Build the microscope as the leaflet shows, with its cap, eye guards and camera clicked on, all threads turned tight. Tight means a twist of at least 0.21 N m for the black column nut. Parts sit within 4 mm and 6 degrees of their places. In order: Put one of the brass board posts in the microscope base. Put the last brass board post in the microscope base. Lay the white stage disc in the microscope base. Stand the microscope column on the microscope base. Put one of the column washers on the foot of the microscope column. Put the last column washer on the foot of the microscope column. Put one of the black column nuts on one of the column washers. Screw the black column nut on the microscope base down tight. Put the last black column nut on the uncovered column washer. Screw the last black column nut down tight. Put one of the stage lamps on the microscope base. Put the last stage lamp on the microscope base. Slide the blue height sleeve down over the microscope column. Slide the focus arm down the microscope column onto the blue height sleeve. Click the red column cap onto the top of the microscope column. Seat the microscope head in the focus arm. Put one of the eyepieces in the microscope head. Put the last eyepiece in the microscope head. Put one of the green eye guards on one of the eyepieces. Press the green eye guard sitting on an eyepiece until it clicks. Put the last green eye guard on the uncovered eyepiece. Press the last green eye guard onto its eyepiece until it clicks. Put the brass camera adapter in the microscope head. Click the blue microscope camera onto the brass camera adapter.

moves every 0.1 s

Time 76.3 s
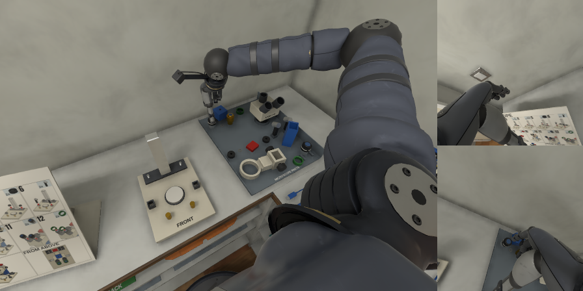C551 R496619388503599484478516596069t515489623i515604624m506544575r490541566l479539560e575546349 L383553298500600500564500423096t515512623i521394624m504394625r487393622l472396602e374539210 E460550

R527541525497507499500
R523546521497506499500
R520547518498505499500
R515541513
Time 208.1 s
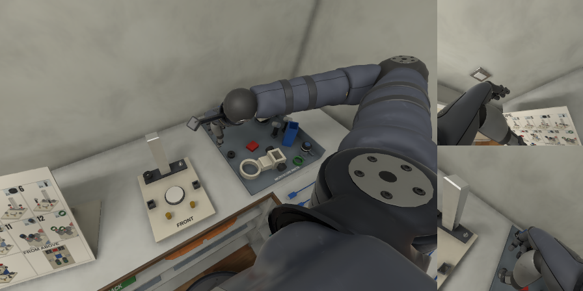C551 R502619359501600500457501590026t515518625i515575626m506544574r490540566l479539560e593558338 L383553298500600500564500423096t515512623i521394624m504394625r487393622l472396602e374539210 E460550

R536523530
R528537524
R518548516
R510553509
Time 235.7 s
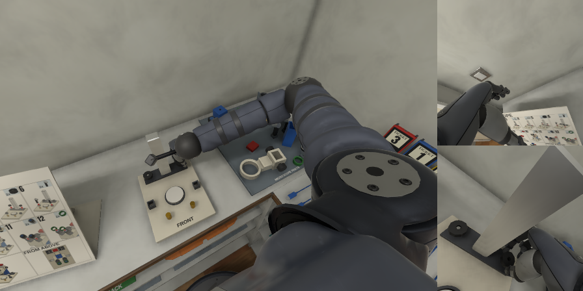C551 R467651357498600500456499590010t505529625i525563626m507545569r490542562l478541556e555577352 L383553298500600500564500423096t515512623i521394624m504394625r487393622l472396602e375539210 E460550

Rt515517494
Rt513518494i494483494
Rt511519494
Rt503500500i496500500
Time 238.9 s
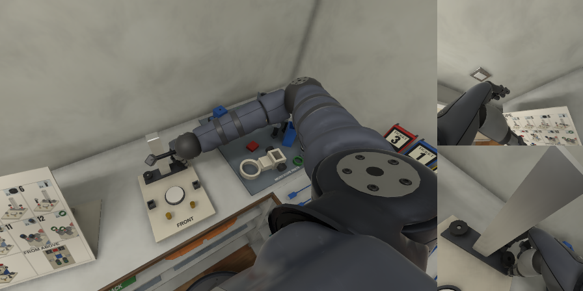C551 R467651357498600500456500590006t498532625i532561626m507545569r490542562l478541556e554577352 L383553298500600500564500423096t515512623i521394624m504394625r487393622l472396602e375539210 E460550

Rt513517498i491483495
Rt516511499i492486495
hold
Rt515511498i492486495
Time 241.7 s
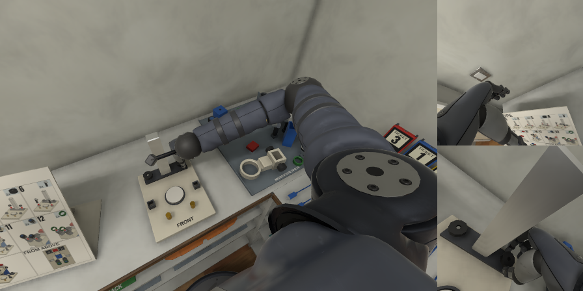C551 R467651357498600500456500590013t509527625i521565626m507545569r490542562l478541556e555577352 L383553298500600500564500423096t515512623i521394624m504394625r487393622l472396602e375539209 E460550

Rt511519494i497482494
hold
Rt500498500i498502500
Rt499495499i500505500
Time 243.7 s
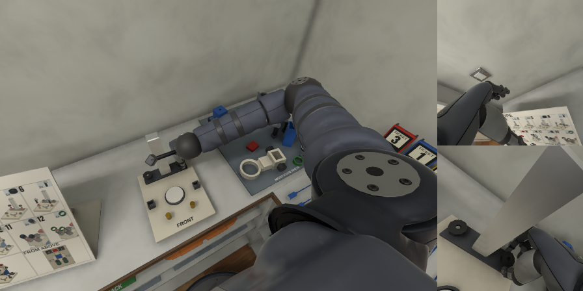C551 R467652357498600500456499590014t513526625i519566626m507545569r490542562l478541556e554577352 L383553298500600500564500423096t515512623i521394624m504394625r487393622l472396602e375539209 E460550

Rt509520494
Rt501500499i497501500
Rt499497499i499504500
Rt498496500i500504500
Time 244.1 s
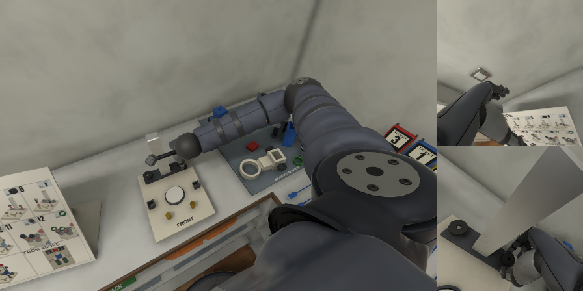C551 R467651357498600500456500590018t515524624i515569626m507545569r490542562l478541556e554577352 L383553298500600500564500423096t515512623i521394624m504394625r487393622l472396602e375539210 E460550

Rt495497500i504502500
Rt488501500i510499500
Rt484506500i514494500
Rt486508500i514492500
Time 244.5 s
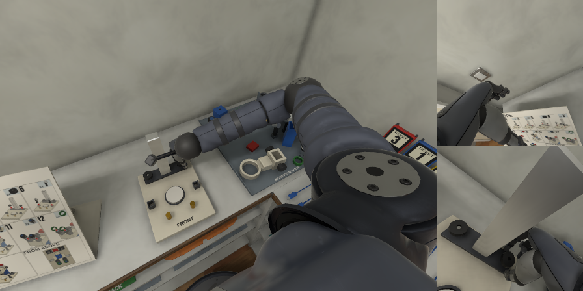C551 R467651357498600500456500590015t501526625i528567626m507545569r490542562l478541556e554577352 L383553298500600500564500423096t515512623i521394624m504394625r487393622l472396602e375539210 E460550

Rt495509500i506491499
Rt506513499i497488497
Rt513517498i491484495
Rt516512499
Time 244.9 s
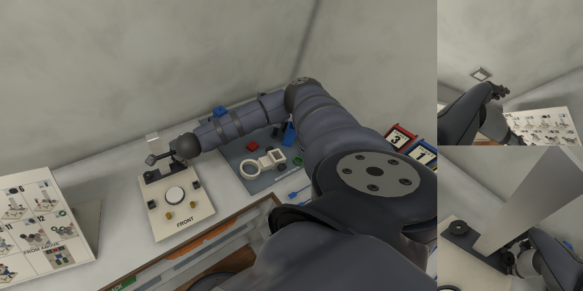C551 R467651357498600500456500590004t500533625i530560626m507545569r490542562l478541556e554577352 L383553298500600500564500423096t515512623i521394624m504394625r487393622l472396602e375539210 E460550

Rt515511499
Rt515511498i493486495
Rt514513497i492486494
Rt514514496i491485494
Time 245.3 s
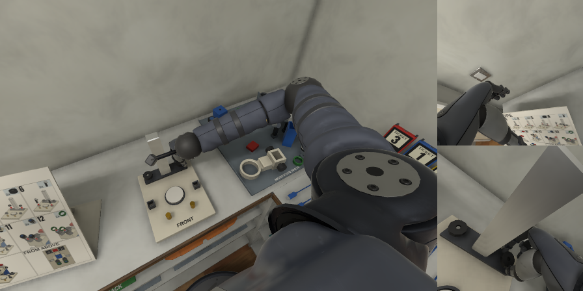C551 R467651357498600500456499590009t504530625i527562626m507545569r490542562l478541556e554577352 L383553298500600500564500423096t515512623i521394624m504394625r487393622l472396602e375539209 E460550

Rt515515495
Rt515517494i494484493
Rt513519494i495483494
Rt511520494
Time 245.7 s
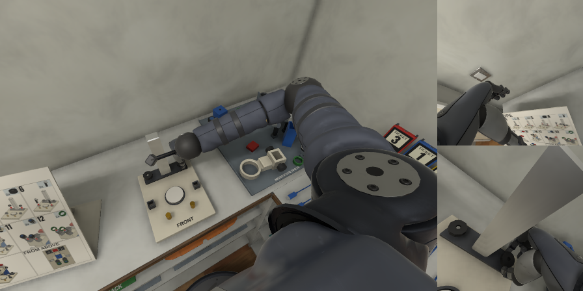C551 R467651357498600500456499590015t513526625i517566626m507545569r490542562l478541556e554577352 L383553298500600500564500423096t515512623i521394624m504394625r487393622l472396602e375539209 E460550

Rt503500500i496500500
Rt501498499i499502499
Rt500496499i500504499
Rt497497500i502502500
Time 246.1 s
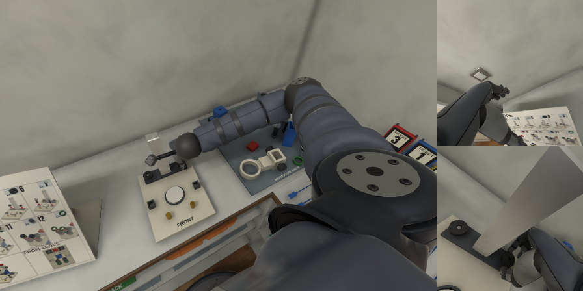C551 R467651357498600500456500590019t515523624i515570625m507545569r490542562l478541556e554577352 L383553298500600500564500423096t515512623i521394624m504394625r487393622l472396602e375539210 E460550

Rt492499500i508500500
R500500500t486504500i514496500
Rt485508500i515493500
Rt490509500i509492500
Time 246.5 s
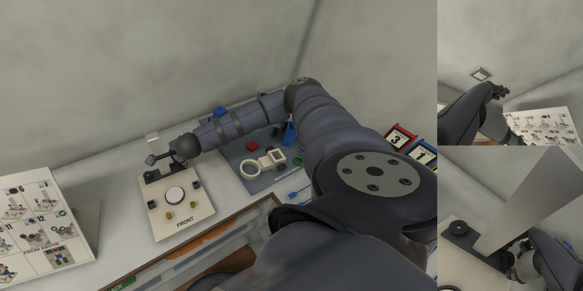C551 R467651357498600500456500590013t499527625i531565626m507545569r490542562l478541556e554577352 L383553298500600500564500423096t515512623i521394624m504394625r487393622l472396602e375539210 E460550

Rt501512500i500489499
Rt510516498i492485496
Rt514517497i491483494
Rt515511499i492487495
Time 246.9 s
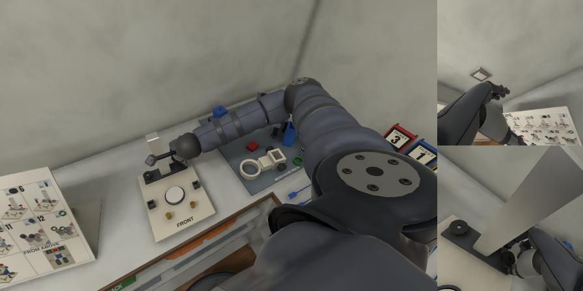C551 R467652357498600500456500590004t499534624i530560626m507545569r490542562l478541556e554577352 L383553298500600500564500423096t515512623i521394624m504394625r487393622l472396602e375539210 E460550

Rt516510499
Rt516512498i492486495
Rt515514496i493486494
Rt514515495i493485493
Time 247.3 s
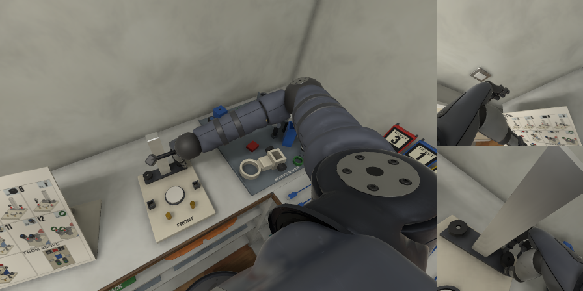C551 R467652357498600500456499590011t506529625i525563626m507545569r490542562l478541556e554577352 L383553298500600500564500423096t515512623i521394624m504394625r487393622l472396602e375539209 E460550

Rt514517494i494484493
Ri494483494
Rt511519494
hold
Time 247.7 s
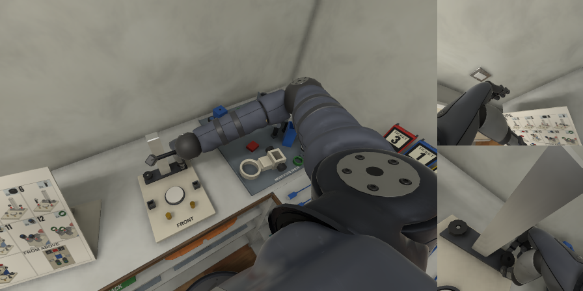C551 R467652357498600500456499590014t514527625i517566626m507545569r490542562l478541556e554577352 L383553298500600500564500423096t515512623i521394624m504394625r487393622l472396602e375539209 E460550

Rt501499500i497501500
Rt500496500i499504500
Rt499496500i500504500
Rt494498499i505502499
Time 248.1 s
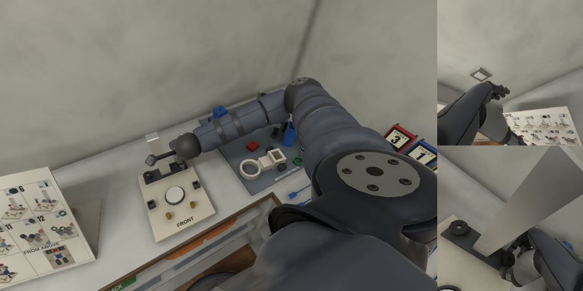C551 R467652357498600500456500590020t514523625i516570626m507545569r490542562l478541556e554577352 L383553298500600500564500423096t515512623i521394624m504394625r487393622l472396602e375539210 E460550

Rt488502500i512498500
Rt484506500i515494500
Rt487508500i512492500
Rt497510499i504491499
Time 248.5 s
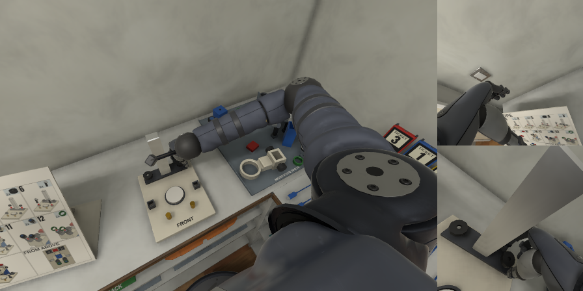C551 R467652357498600500456500590011t497529625i532563626m507545569r490542562l478541556e554577352 L383553298500600500564500423096t515512623i521394624m504394625r487393622l472396602e375539210 E460550

Rt507514499i495487497
Rt514517498i491483495
Rt516511499i492486495
hold
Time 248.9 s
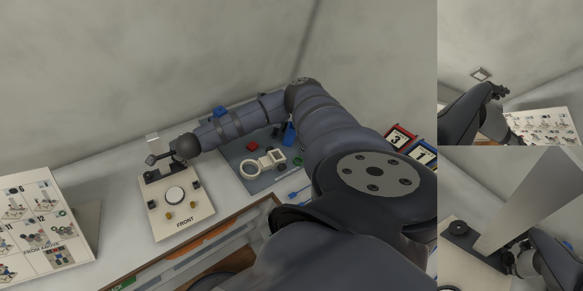C551 R467651357498600500456499590005t501532625i530560626m507545569r490542562l478541556e554577352 L383553298500600500564500423096t515512623i521394624m504394625r487393622l472396602e375539210 E460550

Rt515511498i492486495
Rt515513497i492486494
Rt515514496i492486494
Rt515516495i492485493
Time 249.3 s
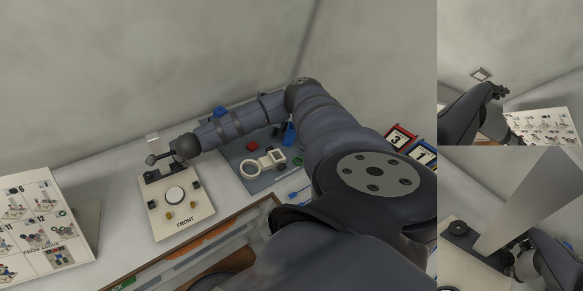C551 R467652357498600500456499590011t506528625i525564626m507545569r490542562l478541556e554577352 L383553298500600500564500423096t515512623i521394624m504394625r487393622l472396602e375539210 E460550

Rt514517494
Rt513519494i495482494
Rt511520494
Rt503500500i496500500
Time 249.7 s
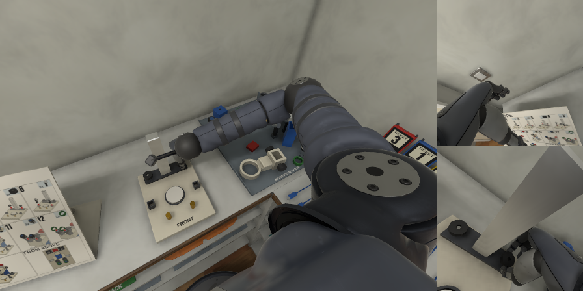C551 R467652357498600500456499590015t515526625i516567626m507545569r490542562l478541556e554577352 L383553298500600500564500423096t515512623i521394624m504394625r487393622l472396602e375539210 E460550

Rt501497500i499502500
Rt500496499i500504499
Rt496497499i503502499
Rt490500500i509499500
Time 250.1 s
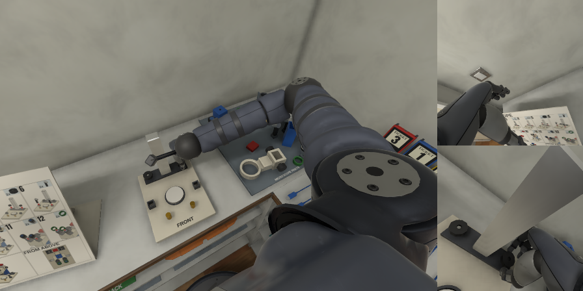C551 R467652357498600500456500590020t513522624i517571625m507545569r490542562l478541556e554577352 L383553298500600500564500423096t515512623i521394624m504394625r487393622l472396602e375539210 E460550

Rt485505500i514495500
Rt485508500i514492500
Rt492509500i507492500
Rt503512499i498489498
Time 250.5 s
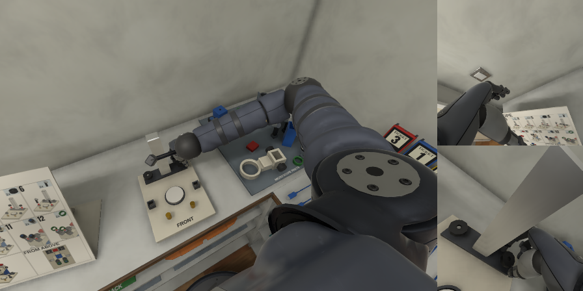C551 R467652357498600500456500590008t497530625i532562626m507545569r490542562l478541556e554577352 L383553298500600500564500423096t515512623i521394624m504394625r487393622l472396602e375539210 E460550

Rt512516499i492484496
Rt514517497i491483494
Rt516511499i493487495
Ri493487495
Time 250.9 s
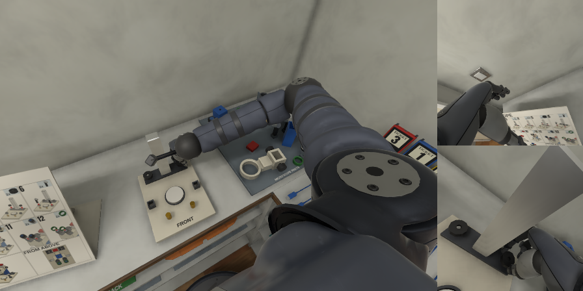C551 R467652357498600500456499590005t500533625i529560626m507545569r490542562l478541556e554577352 L383553298500600500564500423096t515512623i521394624m504394625r487393622l472396602e375539210 E460550

Rt516512498i493486495
Rt515514496i492485494
Rt515515495i492485493
Rt514517494i493484493
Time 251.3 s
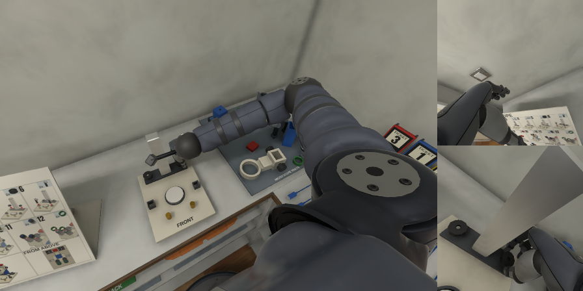C551 R467652357498600500456499590012t508528625i522565626m507545569r490542562l478541556e554577352 L383553298500600500564500423096t515512623i521394624m504394625r487393622l472396602e375539209 E460550

Rt513518494i495483494
Ri497482494
Rt509520494
Rt501498500i498502500
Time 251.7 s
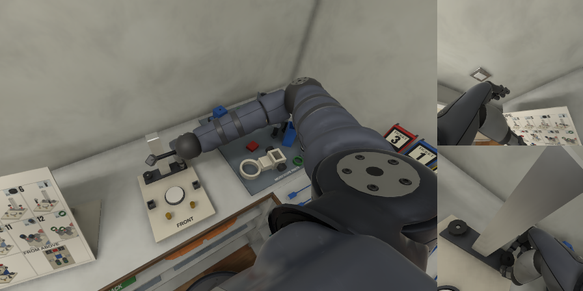C551 R467652357498600500456499590014t515526625i516566626m507545569r490542562l478541556e554577352 L383553298500600500564500423096t515512623i521394624m504394625r487393622l472396602e374539209 E460550

Rt499496499i499505500
Rt498496499i501504500
Rt493498500i507501500
Rt487502500i513497500
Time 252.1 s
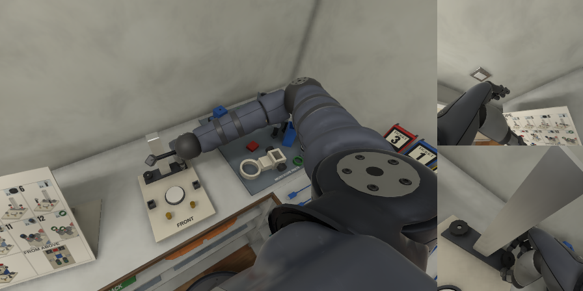C551 R467652357498600500456500590020t510522625i520570626m507545569r490542562l478541556e554577352 L383553298500600500564500423096t515512623i521394624m504394625r487393622l472396602e375539210 E460550

Rt484507500i514493500
Rt489509500i510492500
Rt499511500i502490499
Rt509515499i494486496
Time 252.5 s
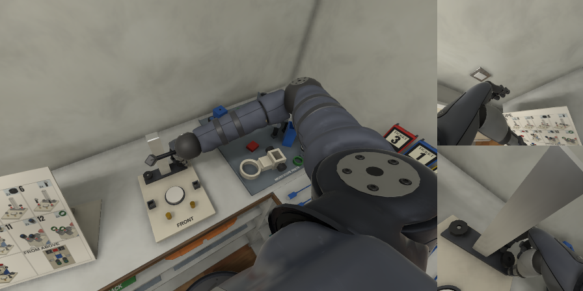C551 R467652357498600500456500590006t499532625i531560626m507545569r490542562l478541556e554577352 L383553298500600500564500423096t515512623i521394624m504394625r487393622l472396602e375539210 E460550

Rt513517497i491483494
Rt515511499i492486495
Rt515511499
Rt515512498i492486495
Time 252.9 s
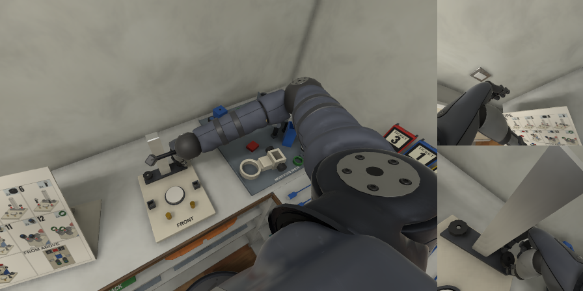C551 R467652357498600500456500590007t502531625i529561626m507545569r490542562l478541556e554577352 L383553298500600500564500423096t515512623i521394624m504394625r487393622l472396602e375539210 E460550

Rt515513497i492486494
Rt515514496i492485494
Rt515516495i493484494
Rt514518494i494483493
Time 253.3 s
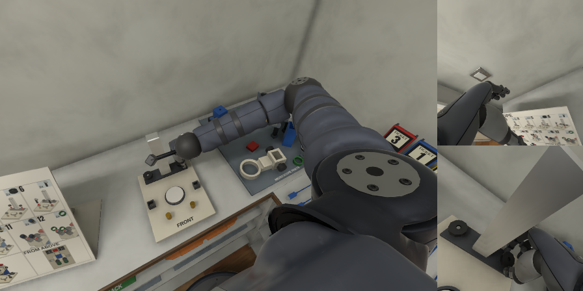C551 R467652357498600500456499590012t507527625i523565626m507545569r490542562l478541556e554577352 L383553298500600500564500423096t515512623i521394624m504394625r487393622l472396602e375539209 E460550

Rt513519494i495482494
hold
Rt502500499i497500499
Rt500497499i499503499
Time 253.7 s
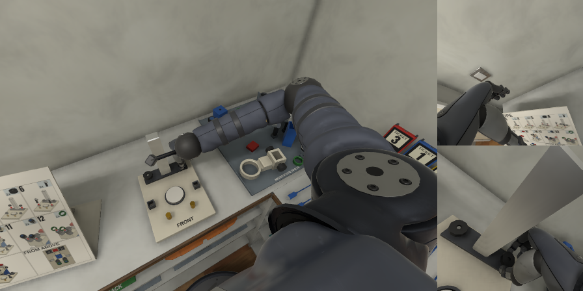C551 R467652357498600500456499590017t516525625i515568626m507545569r490542562l478541556e554577352 L383553298500600500564500423096t515512623i521394624m504394625r487393622l472396602e375539210 E460550

Rt498496499i500504499
R501500500t494498500i504502500
Rt488501500i510499500
Rt485506500i515494500
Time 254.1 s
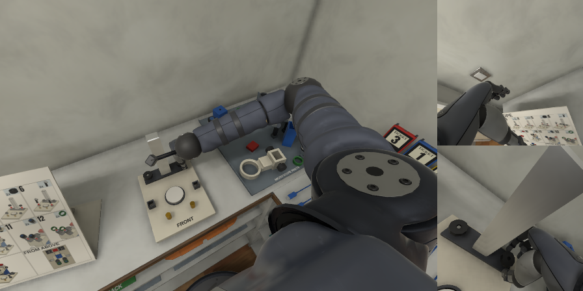C551 R467652357498600500456500590019t507523625i522570626m507545569r490542562l478541556e554577352 L383553298500600500564500423096t515512623i521394624m504394625r487393622l472396602e375539210 E460550

Rt486508500i513492500
Rt495509500i506491500
Rt505513499i497487498
Rt513517498i492483495
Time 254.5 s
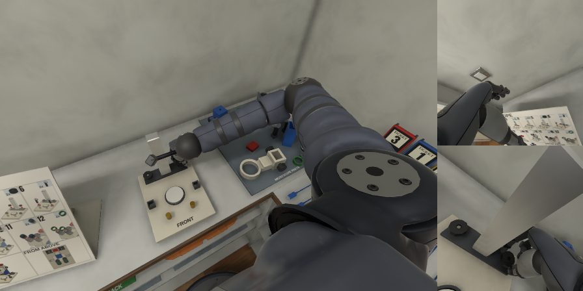C551 R467652357498600500456500590004t499533625i531560626m507545569r490542562l478541556e554577352 L383553298500600500564500423096t515512623i521394624m504394625r487393622l472396602e375539210 E460550

Rt516511499i492486495
Ri492487495
Ri492487495
Rt514513497i492486494
